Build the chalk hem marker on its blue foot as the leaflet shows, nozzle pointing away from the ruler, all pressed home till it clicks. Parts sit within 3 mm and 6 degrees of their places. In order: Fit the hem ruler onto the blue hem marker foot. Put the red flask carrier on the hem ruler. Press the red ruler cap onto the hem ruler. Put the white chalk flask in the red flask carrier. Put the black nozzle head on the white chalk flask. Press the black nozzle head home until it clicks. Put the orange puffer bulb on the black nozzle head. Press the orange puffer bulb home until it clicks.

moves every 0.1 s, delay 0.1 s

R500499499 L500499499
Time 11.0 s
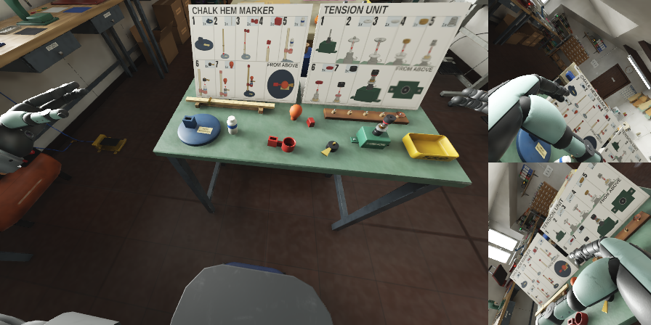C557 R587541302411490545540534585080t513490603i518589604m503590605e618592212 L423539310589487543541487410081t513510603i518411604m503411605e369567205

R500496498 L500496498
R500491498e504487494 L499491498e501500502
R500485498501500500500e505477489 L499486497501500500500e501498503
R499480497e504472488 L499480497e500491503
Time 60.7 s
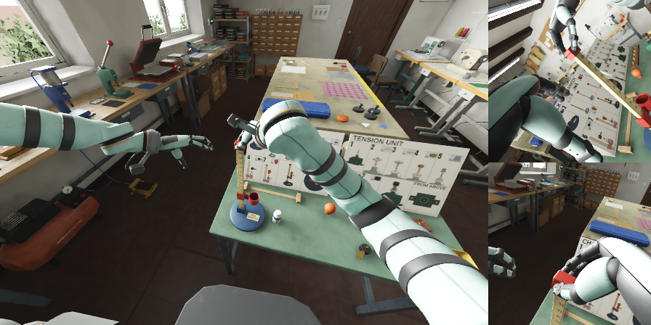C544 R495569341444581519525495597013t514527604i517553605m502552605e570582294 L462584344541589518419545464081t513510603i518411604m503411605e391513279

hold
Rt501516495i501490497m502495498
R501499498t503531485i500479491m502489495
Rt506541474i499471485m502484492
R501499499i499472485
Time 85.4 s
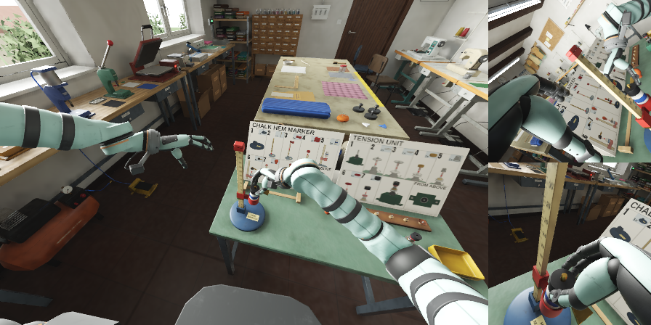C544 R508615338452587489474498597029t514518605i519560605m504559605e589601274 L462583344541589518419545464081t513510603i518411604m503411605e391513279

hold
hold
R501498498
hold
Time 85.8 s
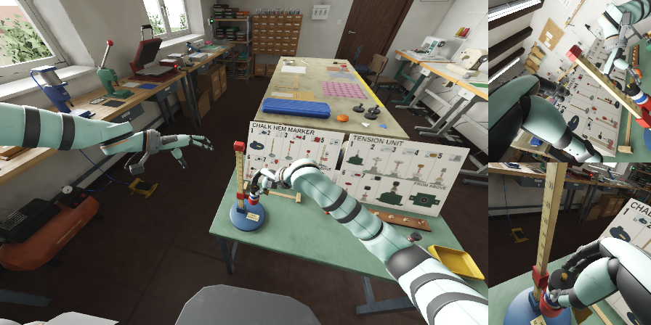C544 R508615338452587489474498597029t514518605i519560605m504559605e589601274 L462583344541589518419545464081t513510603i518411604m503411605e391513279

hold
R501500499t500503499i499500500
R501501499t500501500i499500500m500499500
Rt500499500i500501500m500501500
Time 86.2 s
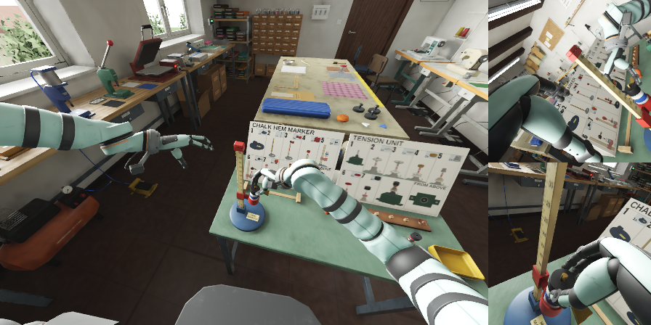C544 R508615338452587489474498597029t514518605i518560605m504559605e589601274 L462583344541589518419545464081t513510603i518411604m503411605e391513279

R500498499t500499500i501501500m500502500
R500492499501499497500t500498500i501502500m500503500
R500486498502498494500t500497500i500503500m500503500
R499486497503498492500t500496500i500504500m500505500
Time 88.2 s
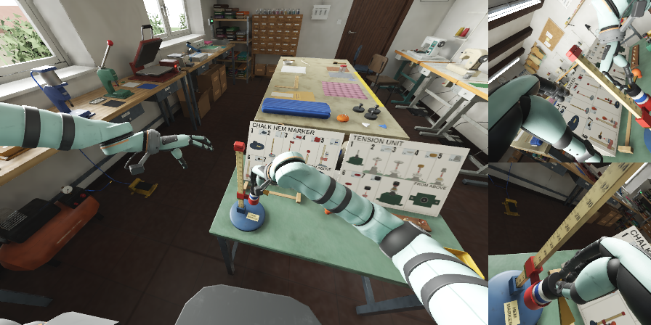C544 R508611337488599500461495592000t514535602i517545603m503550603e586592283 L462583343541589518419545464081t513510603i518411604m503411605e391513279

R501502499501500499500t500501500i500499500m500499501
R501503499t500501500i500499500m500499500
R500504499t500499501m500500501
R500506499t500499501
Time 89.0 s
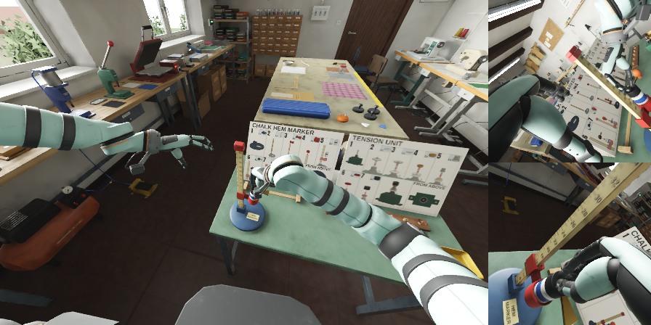C544 R508614338489599502460494592001t514533603i518546604m503549604e585593284 L462583344541589519419545464081t513510603i518411604m503411605e391514280

R500510500t499498501
Ri500501501
Rt499498501i500503500
Rt499497501
R501510500i500503501m500502501
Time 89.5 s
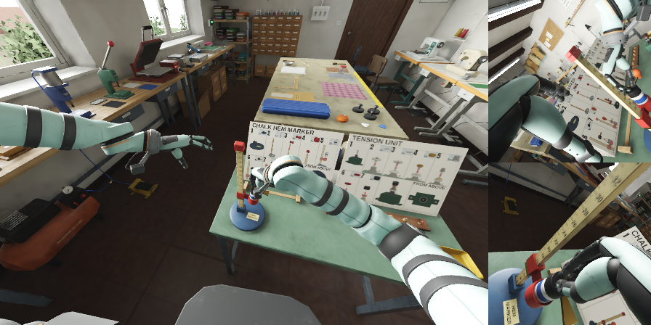C544 R507614338489599502460494592001t514533603i518546604m503548604e585593284 L462583344541589519418545464081t513510603i518411604m503411605e391514281

R501511501
R500512501t499498501
R501513500
R501513500t499498501
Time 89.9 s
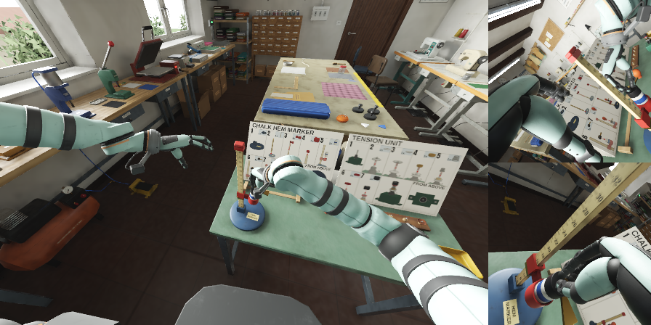C544 R508614338489599502460494592002t514532603i517546604m504548604e585593284 L462583344541589519419545464081t513510603i518411604m503411605e391514281

Rt499497501
hold
R501511501i500502501
R501501501t500499500i500501500m500501500
R501490500
R503476500t500499500i500502500m500501500
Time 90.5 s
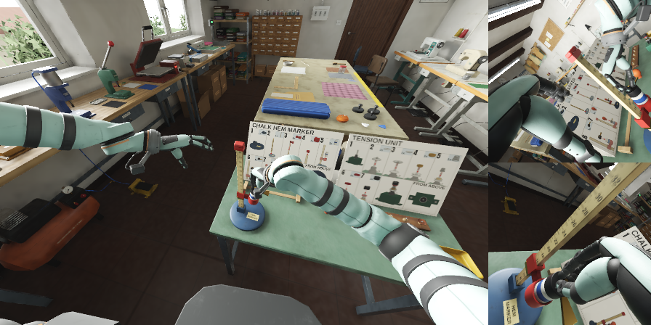C544 R508614338489599501460494592002t514532603i517546604m504548604e586593284 L462583344541589519419545464081t513510603i518411604m503411605e391514281

R508467498501502500500t500498500i500502500m500502500
R523477495504506500500t500491501i500510501m500509501
R539493494507509500500t499484501i500516501m500515501
R548505495509511500500t499479501i500520501m500519501
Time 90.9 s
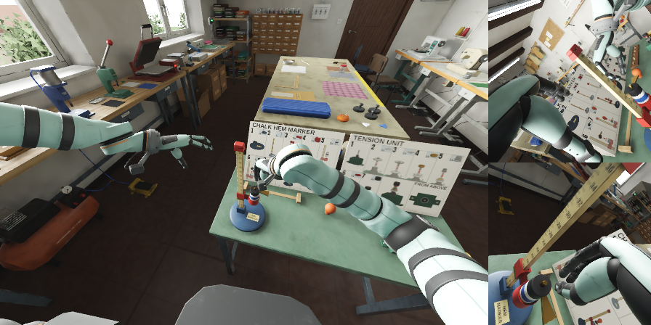C544 R513604337490599504464492593008t513529603i518549604m504551604e590588284 L462583343541589518419545464081t513510603i518411604m503411605e391513279

R550513496509512499500t499480501i500519501m500518501
R550516497509513499500i500513500
R549518497509513499500
R547520496508512499500
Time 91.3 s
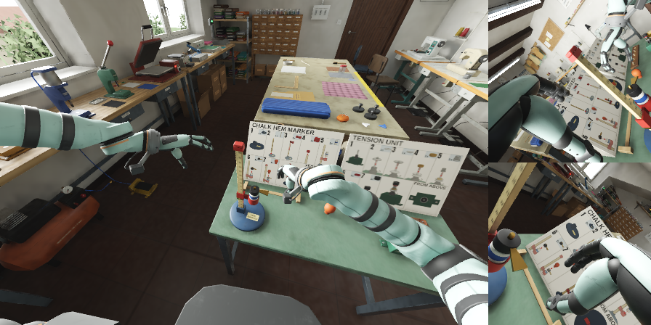C544 R534609336492598520481479596052t512507604i518572606m503572605e603594270 L462583344541589519418545464081t513510603i518411604m503411605e391513279

R546522496508511499500m500501500
R546524496509511499500
R545525496509512500500
R544527496508512500500
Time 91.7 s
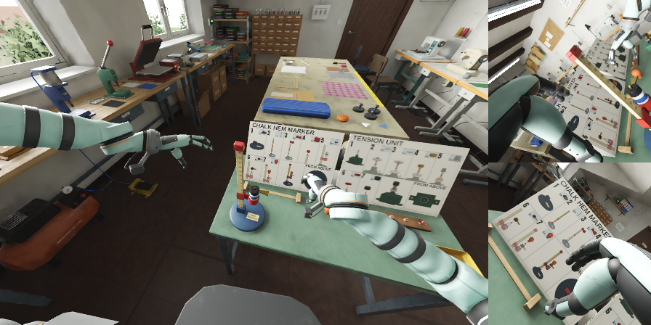C544 R555618336497594533498467594057t512504604i518574605m503574605e613598251 L462583344541589519419545464081t513510603i518411604m503411605e391513279

R542529497508511499500
R540530497508510499500e502507471
R537530497507510499500e499507475
R532527497506508499500
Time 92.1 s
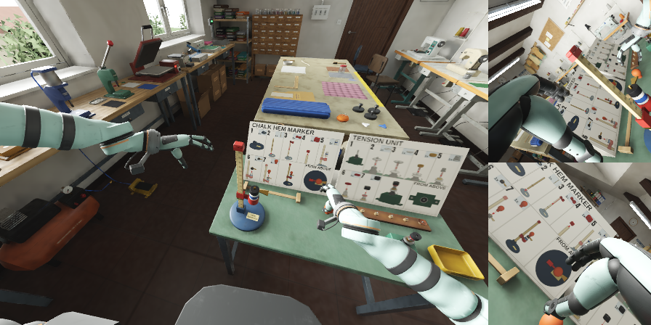C544 R574631335504590544513456589057t512504604i518574605m503574605e616601236 L462583344541589519418545464081t513510603i518411604m503411605e391513280

R525522498505507500500
R518516498504505500500
R513510498503503499500
R506505499
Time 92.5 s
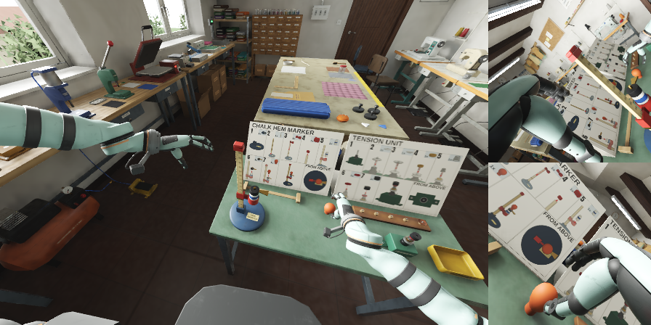C544 R586642335509586550522450584057t512504604i518574605m503574605e613604229 L462583344541589519418545464081t513510603i518411604m503411605e391514280

hold
R500499499500501500500
hold
hold
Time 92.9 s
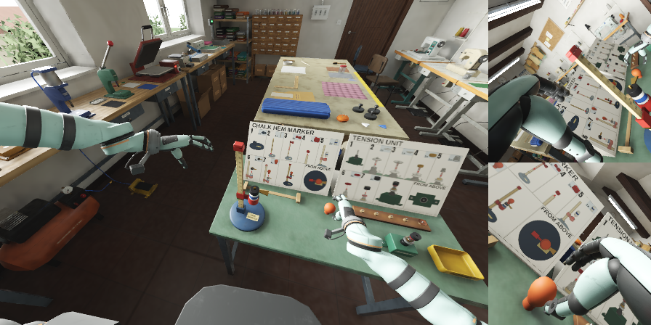C544 R587643335510586551523449583057t512504604i518574605m503574605e613605228 L462584344541589519418545464081t513510603i518411604m503411605e391514280

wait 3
R499498500
hold
hold
R500499499
hold
R502504501
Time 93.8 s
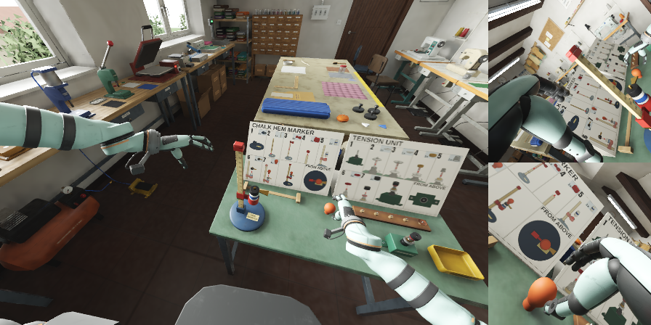C544 R587643335510586550523449583057t512504604i518574605m503574605e612605228 L462584344541589519418545464081t513510603i518411604m503411605e391514280

R505513506
R505518510
R503518511
R501516509e494505510
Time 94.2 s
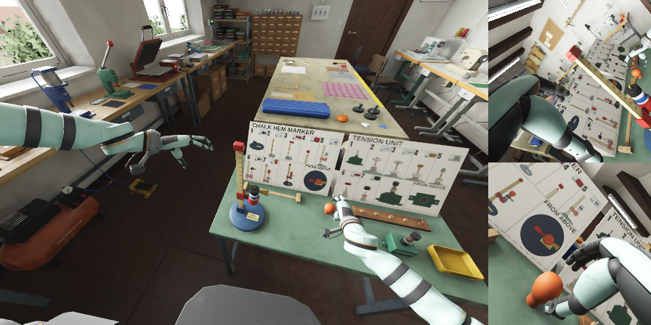C544 R589649338510586551523449583057t512504604i518574605m503574605e610607230 L462584344541589519418545464081t513510603i518411604m503411605e391514280

R500513507e495503509
R500507504
R499502501
hold
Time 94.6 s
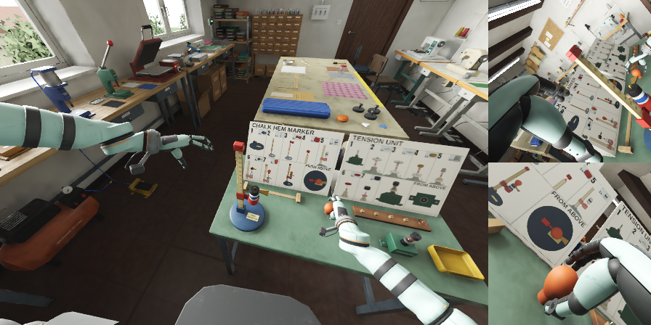C544 R589655341510586551523449583057t512504604i518574605m503574605e608609234 L462584344541589519418545464081t513510603i518411604m503411605e391514280

hold
hold
Rt502513500i500490500m500490500
hold
hold
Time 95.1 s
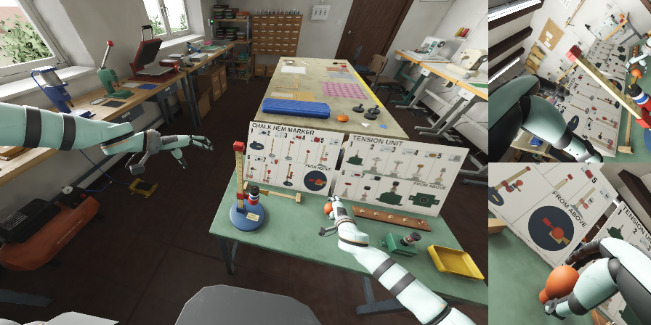C544 R589655341510586550523449583054t512506605i518573605m503573605e608609234 L462584344541589519418545464081t513510603i518411604m503411605e391514280

hold
Rt501505500i500498500
Rt501506500i500497500m500497499
Ri500496500m500496499
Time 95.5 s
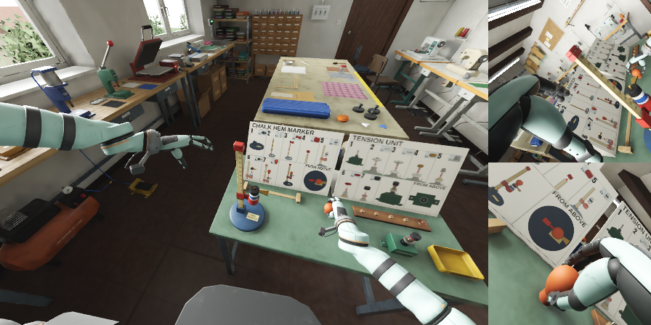C544 R589655341510586550523449583038t514515605i518565605m503565606e608609234 L462584344541589519418545464081t513510603i518411604m503411605e391514280

Rm500495499
Ri501495500m500495499
hold
hold
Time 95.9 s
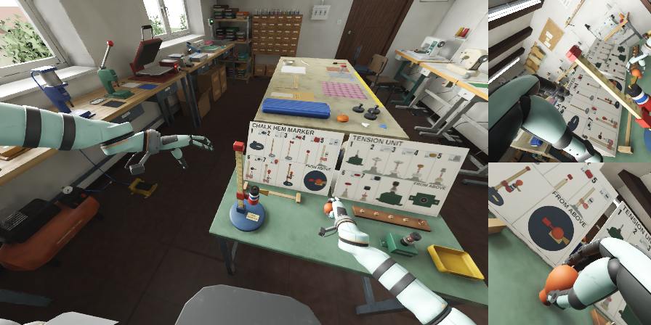C544 R589655341510586550523449583036t515515605i518564606m503564605e608609234 L462584344541589519418545464081t513510603i518411604m503411605e391514280

hold
R501487499500499500500
R500473499500498500500
R493463499501497500500
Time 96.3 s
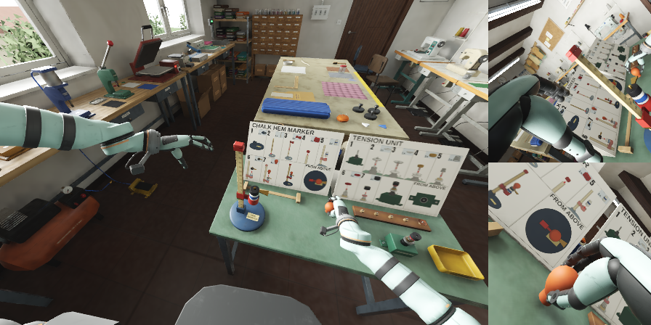C544 R589651341510586550523449583035t515515605i519563606m503563605e609608234 L462584344541589518418545464081t513510603i518411604m503411605e391514280

R485457498501495501500e516483504
R475458497500493501500
R465463496500491500500
R460467496501491500500
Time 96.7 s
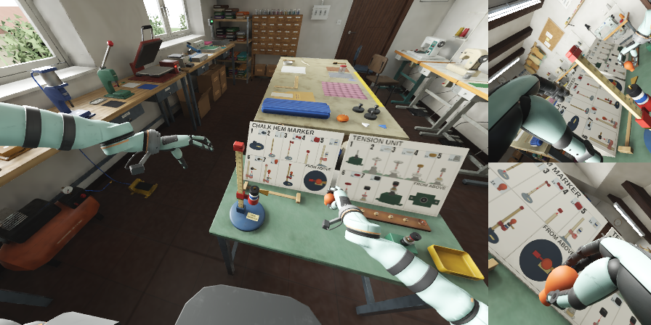C544 R580634341505586552516448584035t515515605i519563606m503563605e615602235 L462583344541589519418545464081t513510603i518411604m503411605e391514280

R458469495500491501500e500496515
R457469496500490501500e499496519
R457470496501490501500e495498520
R456470495501491501500e491501522
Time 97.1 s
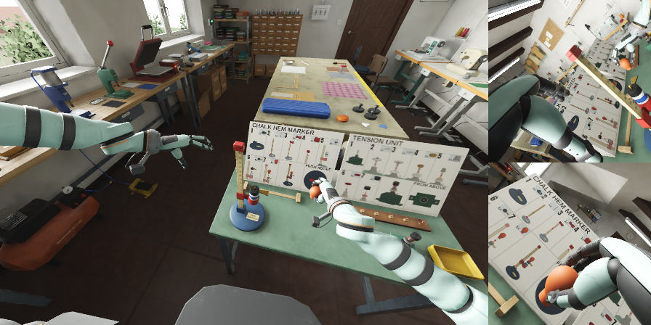C544 R561621339497585552504448585035t515515605i519563606m503563605e615600241 L462583344541589518418545464081t513510603i518411604m503411605e391513280

R456471495500491501500e488502525
R456473495500490501500e485502527
R455474496500490501500e482502528
R454474496501491500500e478502530
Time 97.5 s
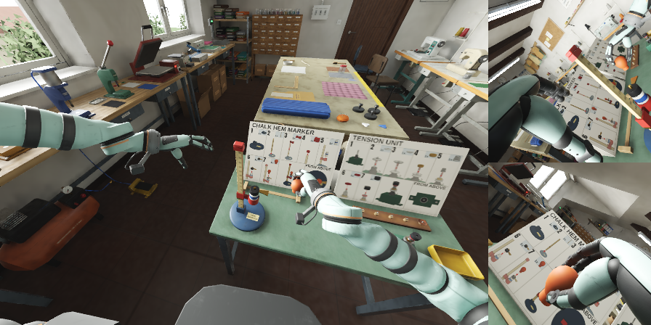C544 R541609337488585551492448585035t515515605i519563606m503563605e609601252 L462583344541589518418545464081t513510603i518411604m503411605e391513280

R454476495501492501500e475502530
R455480496500492501500
R458484498500493501500
R462491500500495500500
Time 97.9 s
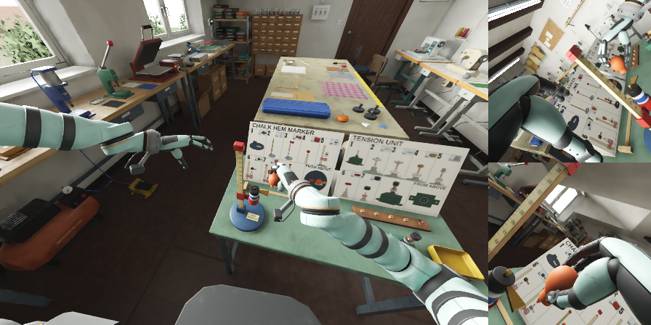C544 R521600336482585550482447583035t515515605i519563606m503563605e598603265 L462584344541589518418545464081t513510603i518411604m503411605e391514280

R468499501500497500500
R478504501
R488506500501499501500
R496505498
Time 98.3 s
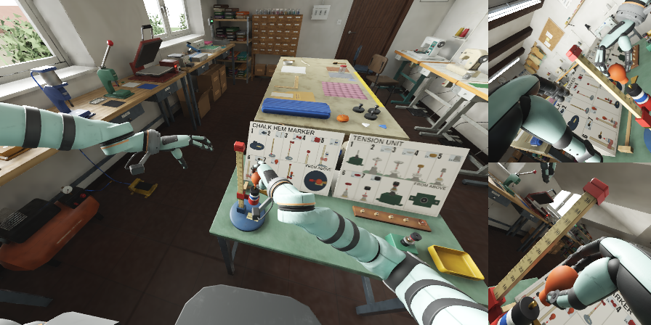C544 R508600336480585549479447582035t515515605i519563606m503563605e587605271 L462584344541589518419545464081t513510603i518411604m503411605e391513279

hold
R501498499
hold
R501499499e502497503
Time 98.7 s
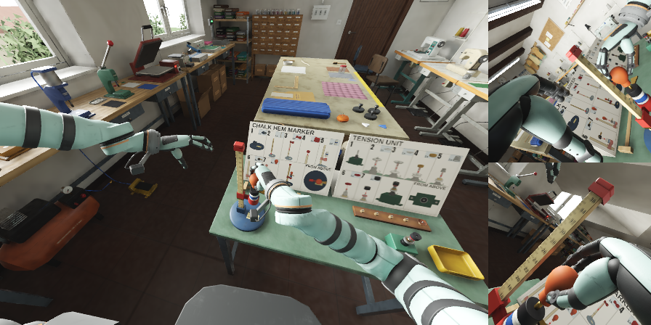C544 R507601336479584550479447582036t515514605i519563606m503563605e586606271 L462584344541589519418545464081t513510603i518411604m503411605e391514280

R501500499500500497500e501496504
R501500498500500495500
R501502498500500496500
R501504499500500497500
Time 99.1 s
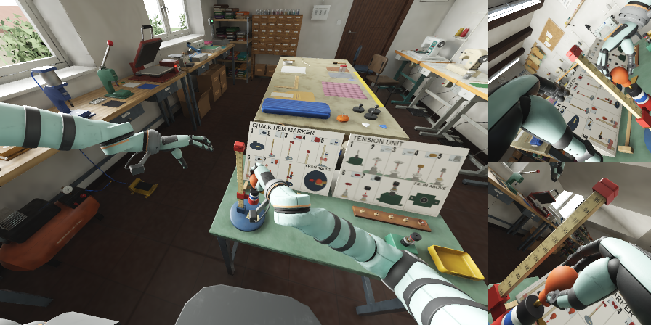C544 R507602336483585550477448582036t515514605i519563606m503563605e586605272 L462584344541589519419545464081t513510603i518411604m503411605e391514279

R501505499
R501505499
R501504499
hold
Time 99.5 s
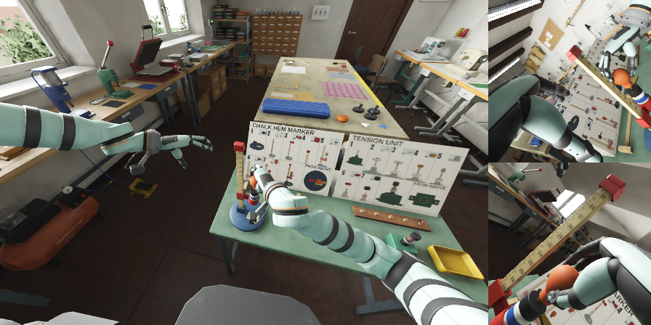C544 R508604336485585550476448582036t515515605i519564606m503564605e586605272 L462584344541589519419545464081t513510603i518411604m503411605e391514280

hold
R500498500
R500494499i498501499m501500500
R500492499
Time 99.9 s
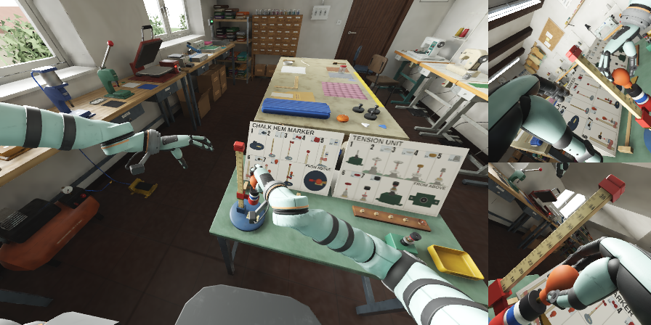C544 R508603336485586550475448582036t515515605i519564606m503564605e586605272 L462584344541589519419545464081t513510603i518411604m503411605e391514280

R501491499i497502498
R501493498i497500499m501499501
Ri498498499m500497500
Ri500496500m500495500
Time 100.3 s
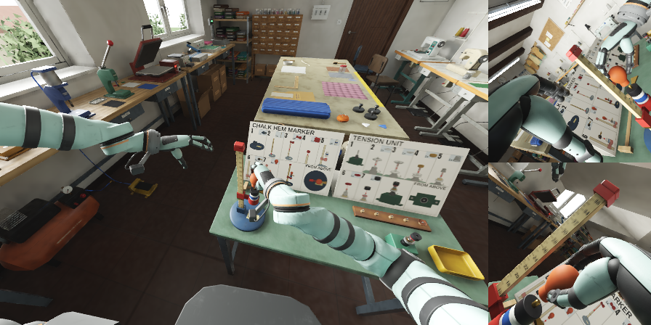C544 R508601336485586550476448582037t515516605i516566604m504566606e585605273 L462584344541589518419545464081t513510603i518411604m503411605e391514279

hold
hold
hold
hold
hold
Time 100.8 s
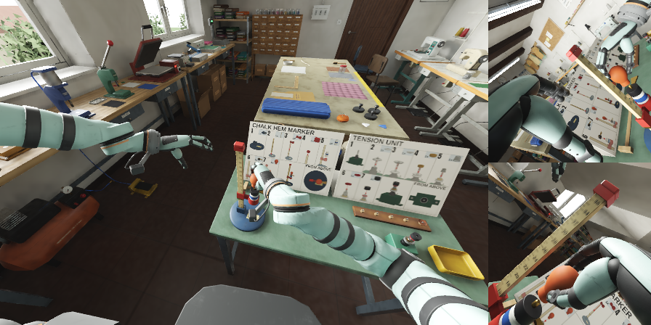C544 R508601336485586550476448582036t515516605i516565605m504565606e585605273 L462584344541589518419545464081t513510603i518411604m503411605e391514279

R502498499
hold
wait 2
R500501498499500498500
R500502498497500497500
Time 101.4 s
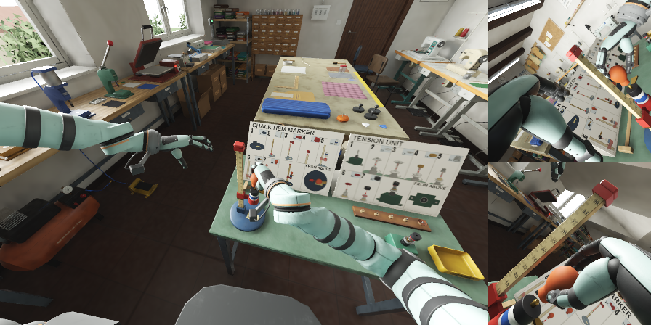C544 R508601336485586550476448582036t515515605i516565605m504565606e585604273 L462584344541589519419545464081t513510603i518411604m503411605e391514280

R500503499497500497500
R500505499498500498500
R500506498
R501505498e502499500
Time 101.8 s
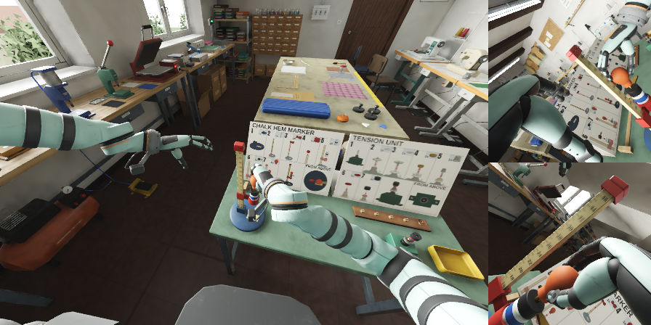C544 R508603336489588546473453584036t515515605i516565605m504565606e584604273 L462584344541589519419545464081t513510603i518411604m503411605e391514279

R501502499
hold
hold
R501500499t500504500i501500501m500500499
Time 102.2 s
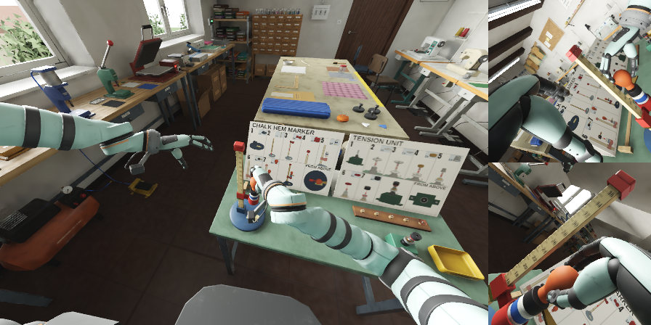C544 R508605336489588546473453584036t515515605i516565605m504565606e585604273 L462583344541589518419545464081t513510603i518411604m503411605e391513279

R501501498t500501500i501500500m500500499
Rt500499500i500501500m500501500
R501499499t500498500
R501498499496499500500t500498500i499502500m500502501
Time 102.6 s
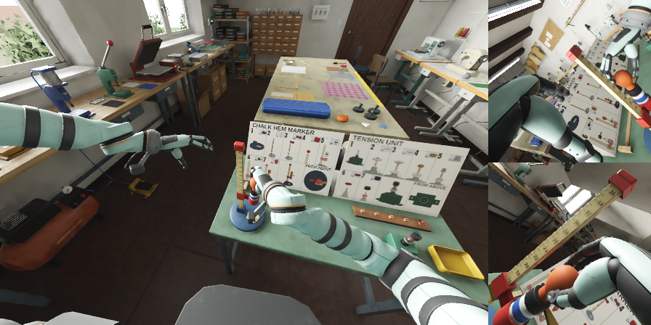C544 R508605336489588546473453584038t515515605i517566605m504566606e585605273 L462583344541589519419545464081t513510603i518411604m503411605e391513279

R501496499492498499500t500497500i499503500m500502500
R501495500488497499500t500493500i500506500m500505500
R502495500485496500500t499493499i501505500
R502492500484495500500t498495499i501502500m500503499
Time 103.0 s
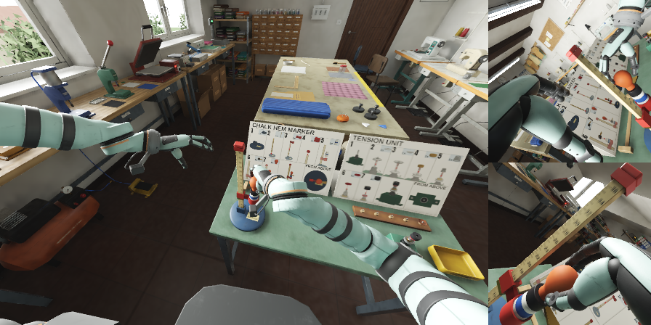C544 R508605336488594533470465589046t515510605i516570605m504569606e584603275 L462583344541589519419545464081t513510603i518411604m503411605e391513279

R502489500484495499500t498498499
R501485501486496499500t498500500
R501482503489497500500
R502485503492498500500i501500500
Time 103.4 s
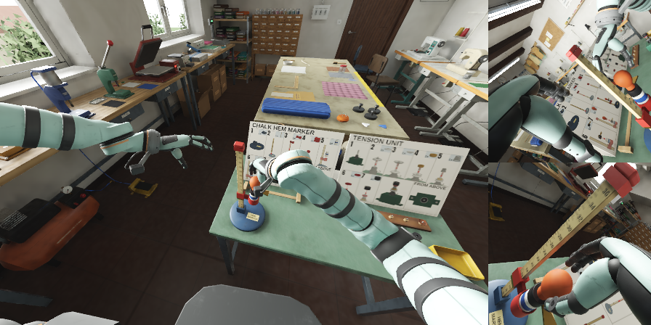C544 R508600336488599510463486592051t513507605i517571605m503571605e582596282 L462583344541589518419545464081t513510603i518411604m503411605e391513279

R502489501494498500500
R501494500
R501497499
hold
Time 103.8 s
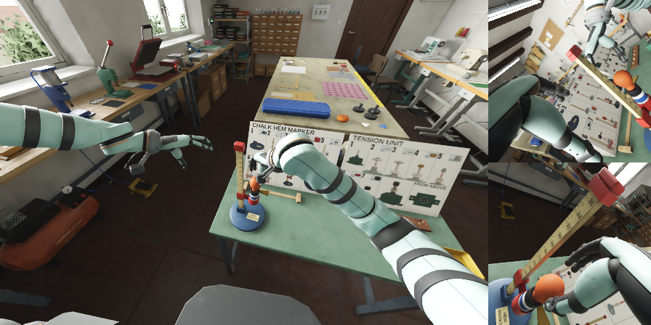C544 R508597336488599503461493592051t513508605i518571605m503571605e582591286 L462583343541589518419545464081t513510603i518411604m503411605e391513279

hold
Rt500502499i500496500m500497500
R501499499499500500500t500507499i500491500m500492500
R501500499t500511499i500487500m500488500
R501500499499500500500t500512500i500488500m500488500
Rt500511500i500489500m500488500
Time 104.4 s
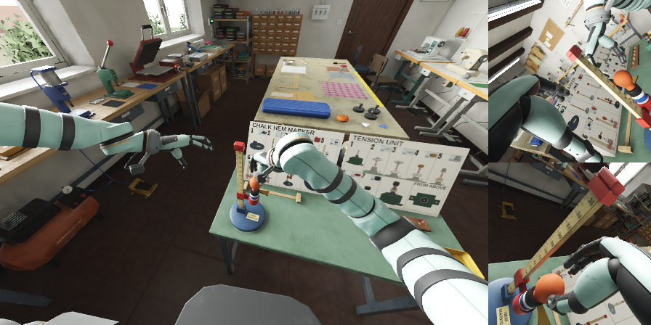C544 R508597336488599502461494592038t513513604i518563605m504565605e582591286 L462583344541589519419545464081t513510603i518411604m503411605e391513279

R500499499499499500500t500509500i500496500m500495500
Rt500508500i500496500m500495500
R501499499499500500500t500502500i500497500m500496500
Rt500502500
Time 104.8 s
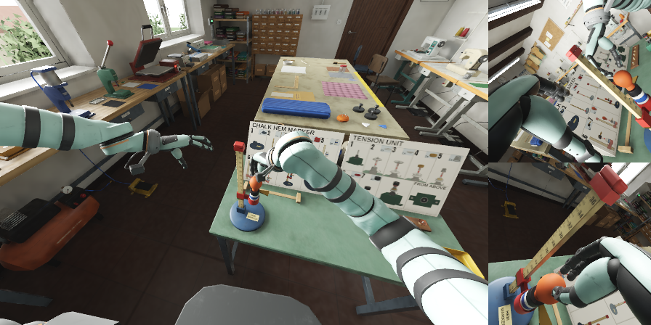C544 R508597336488599500460495592018t513524604i518554605m504555605e581591286 L462583343541589518419545464081t513510603i518411604m503411605e391513279

R501499499499500500500t500502499m500499499
Rt501514496i499491497m500495498
R501499499t500501500i499500500m500499500
R501499499499500500500t501508497i500494498m500496499
